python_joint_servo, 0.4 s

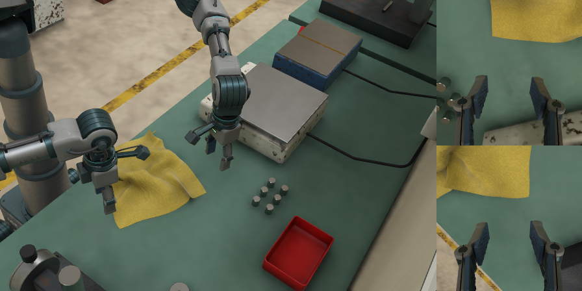R joints 50 30 -66 100 56 -95 -4, 449 -117 91, 0 1 -100, 90 -43 0, 51. L joints 68 25 -82 69 72 -82 -66, 569 158 91, -1 0 -100, -94 33 1, 53. Torso joints 509. Base. Camera 946 -525 941, -34 61 -72, 81 58 11
right.servo_j([0.872, 0.530, -1.160, 1.743, 0.986, -1.663, -0.069])
right.gripper.move(0.051)
left.servo_j([1.186, 0.443, -1.433, 1.205, 1.262, -1.424, -1.146])
left.gripper.move(0.053)
torso.move(0.509)
base.move(0.000, 0.000, 0.000)

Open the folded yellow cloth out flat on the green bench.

right.servo_j([0.861, 0.523, -1.162, 1.733, 0.974, -1.656, -0.046])
left.servo_j([1.180, 0.418, -1.434, 1.162, 1.254, -1.400, -1.181])
